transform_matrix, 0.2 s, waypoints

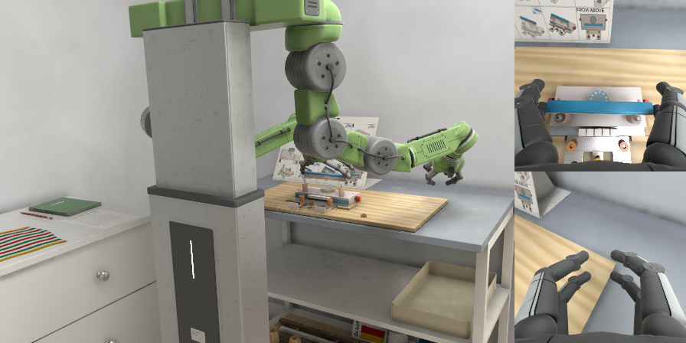R 664 -334 100, 67 39 -64, 50 -87 0, 31, tips 18 -24 147, 18 23 147, -18 23 146, -18 -23 147. L 528 9 120, 70 -1 -72, -1 -100 0, 126, tips 19 86 139, 18 -86 140, -18 -89 138, -18 89 137. Base. Camera -973 -782 485, 79 58 -21, 58 -81 -5
right matrix: 0.552 0.501 0.666 0.664 0.316 -0.866 0.389 -0.334 0.771 -0.004 -0.636 0.100; gripper: 0.031; thumb: 0.018 -0.024 0.147; index: 0.018 0.023 0.147; middle: -0.018 0.023 0.146; ring: -0.018 -0.023 0.147
left matrix: 0.715 -0.010 0.699 0.528 -0.006 -1.000 -0.008 0.009 0.699 0.002 -0.716 0.120; gripper: 0.126; thumb: 0.019 0.086 0.139; index: 0.018 -0.086 0.140; middle: -0.018 -0.089 0.138; ring: -0.018 0.089 0.137
base: 0.000 0.000 0.000

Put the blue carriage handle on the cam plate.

right matrix: 0.556 0.499 0.664 0.664 0.317 -0.866 0.386 -0.334 0.768 -0.004 -0.640 0.100; thumb: 0.018 -0.023 0.147; ring: -0.018 -0.024 0.147
left matrix: 0.720 -0.022 0.694 0.515 -0.017 -1.000 -0.015 0.011 0.694 -0.001 -0.720 0.117; index: 0.018 -0.086 0.139; middle: -0.018 -0.062 0.149; ring: -0.018 0.062 0.148
